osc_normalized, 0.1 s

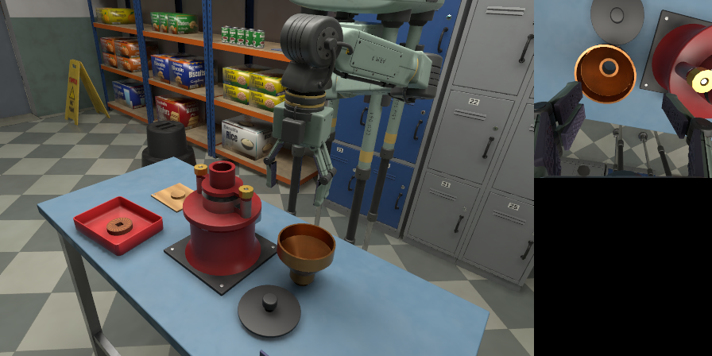R 726 251 215, 0 0 -100, 19 -98 1, 86. Camera 1177 531 512, -70 -54 -47, -63 78 5

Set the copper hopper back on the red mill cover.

[-0.015, 0.039, -0.098, 0.003, 0.004, 0.090, -0.99]
